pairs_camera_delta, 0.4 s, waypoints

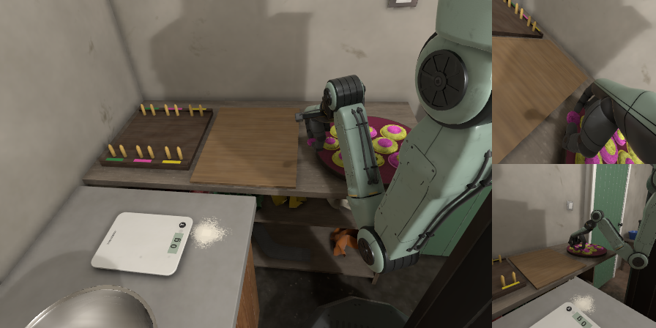R 204 -63 922, 8 75 66, -10 -65 75, 14, tips 23 33 129, 23 78 130, 8 54 76, -14 52 67. Base. Camera 642, -8 -75 -66

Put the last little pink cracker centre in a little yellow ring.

position x=+138 y=+14 z=-27 rotation rx=-0.7 ry=-6.2 rz=-5.9 grip=-14 thumb thumb_x=+0 thumb_y=+2 thumb_z=-2 index index_x=+1 index_y=-4 index_z=-1 middle middle_x=+0 middle_y=-1 middle_z=+1 ring ring_x=+0 ring_y=+0 ring_z=+0 | base forward=+0 left=+0 turn_left=+0.0
